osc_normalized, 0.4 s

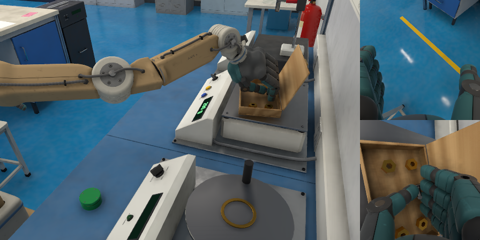R 596 -900 953, 46 -49 -74, -4 -84 53, 1, tips 0 -16 180, 43 11 183, 14 11 183, -14 11 183, -43 11 183. L 576 296 702, 60 -42 -68, -63 -77 -8, 156, tips 0 97 180, 43 -93 183, 14 -93 183, -14 -93 183, -43 -93 183. Camera -297 -936 1426, 76 30 -58, 35 -94 -2

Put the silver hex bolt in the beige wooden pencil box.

[-0.041, -0.016, -0.031, -0.048, 0.177, -0.008, 1.00, 0.000, 0.000, 0.000, 0.000, 0.000, 0.000, 0.000, 0.000, 0.000, 0.000, 0.000, 0.000, 0.000, 0.000, 0.000, 0.003, -0.003, -0.002, 0.000, 0.000, -0.001, -1.00, 0.000, 0.000, 0.000, 0.000, 0.000, 0.000, 0.000, 0.000, 0.000, 0.000, 0.000, 0.000, 0.000, 0.000, 0.000]
